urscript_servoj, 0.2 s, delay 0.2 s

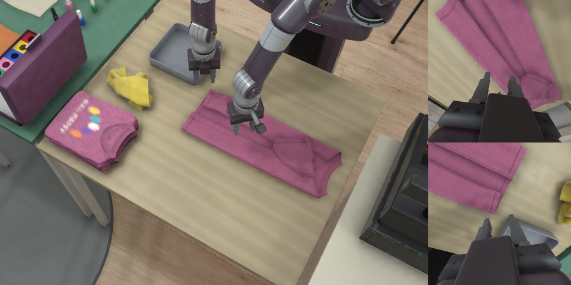R joints -1 22 61 93 0 3 -34, 335 -184 98, 0 0 -100, 58 -82 0, 40. L joints -25 36 56 58 0 31 -111, 438 15 109, -1 1 -100, -70 72 1, 41. Torso joints 837. Base. Camera 1085 298 1300, -41 -25 -88, -51 86 0
servoj([-0.0196, 0.3921, 1.0638, 1.6238, -0.0063, 0.0607, -0.5879]) # right
rq_move(146) # right
servoj([-0.4324, 0.6217, 0.9787, 1.0114, -0.0050, 0.5382, -1.9347]) # left
rq_move(144) # left
set_torso([0.837])
set_base([0.000, 0.000, 0.0000])

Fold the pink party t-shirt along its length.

servoj([-0.0392, 0.4497, 1.0575, 1.6050, 0.0464, 0.0307, -0.3948]) # right
rq_move(159) # right
servoj([-0.5367, 0.8085, 0.8475, 0.8541, 0.0017, 0.6337, -2.1364]) # left
rq_move(160) # left
